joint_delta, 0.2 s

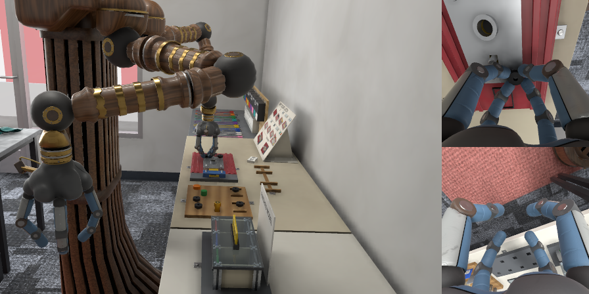R joints 37 87 103 122 100 81 0, 49 -721 198, 0 0 -100, 94 34 0, 60, tips 0 -40 179, 40 0 179, 0 40 179, -40 0 179. L joints 62 102 -147 136 -130 44 -53, 367 356 53, 0 0 -100, -75 -66 0, 22, tips 0 20 178, 20 -6 178, -6 -21 177, -21 5 178. Torso joints 463. Base. Camera 349 -1459 644, 5 96 -29, 100 -3 5

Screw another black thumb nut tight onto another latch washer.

R501500501499500500500499t500500500i500500501m500500501r500500501 L496503498501499500269485t500485492i479510488m508520489r521491488 T501 B500500500
